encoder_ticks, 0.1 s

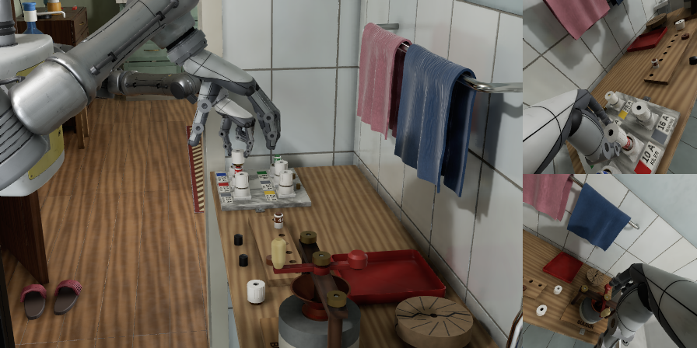R joints 68 81 -31 114 -99 92 -133, 536 -289 1168, 0 0 -100, 100 0 0, 104, tips 9 -10 133, 25 112 135, 7 113 135, -11 113 131. L joints -8 72 2 131 59 -62 22, 490 446 897, 0 0 -100, -96 27 0, 17, tips 15 -27 134, 16 -71 135, 7 -49 68, -11 -47 60. Torso joints 687. Base. Camera 625 -1321 1492, -4 94 -35, 100 4 0
2827,2975,1691,3342,924,3093,535,104,9,-10,133,25,112,135,7,113,135,-11,113,131,1952,2868,2073,3534,2721,1345,2303,17,15,-27,134,16,-71,135,7,-49,68,-11,-47,60,687,0,0,2048

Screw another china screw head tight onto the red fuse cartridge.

2827,2975,1690,3342,924,3093,535,104,9,-10,133,25,112,135,7,113,135,-11,113,131,1952,2864,2068,3531,2716,1348,2301,1,14,-47,129,19,-52,129,7,-49,68,-11,-46,61,687,0,0,2048
